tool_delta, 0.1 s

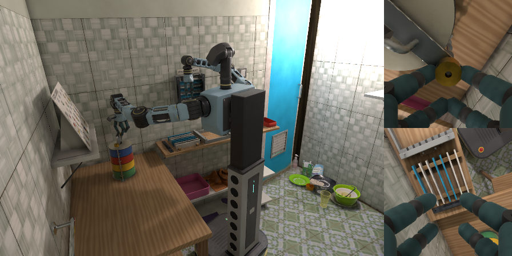R -37 367 1574, 0 100 -1, 8 -1 -100, 22, tips 19 -19 131, 19 19 131, -19 19 131, -19 -19 131. L -479 561 1403, 0 100 0, -78 0 62, 20, tips 18 18 130, 19 -18 131, -19 -5 126, -19 5 126. Base. Camera 817, -2 37 93, 100 5 0

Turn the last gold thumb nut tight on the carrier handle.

R500500500500500500501t500499500i500500500m500499500r500500500 L499500499500500499485t500484494i500527487m500514492r500485491 B500500500
